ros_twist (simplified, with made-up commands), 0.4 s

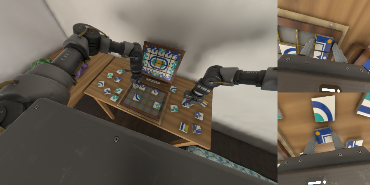R 511 -214 799, -1 0 -100, -2 -100 0, 47. L 546 188 813, 0 0 -100, 99 -10 0, 58. Base. Camera 116 23 1414, 51 17 -84, 33 -95 0

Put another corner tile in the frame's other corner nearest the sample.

right_twist: {linear: {x: 0.004, y: 0.028, z: 0.057}, angular: {x: 0.00, y: -0.01, z: -0.25}}
right_gripper: {position: 0.041}
left_twist: {linear: {x: 0.017, y: 0.031, z: 0.057}, angular: {x: 0.00, y: 0.00, z: -0.04}}
left_gripper: {position: 0.058}
cmd_vel: {linear: {x: 0.000, y: 0.000}, angular: {z: 0.000}}
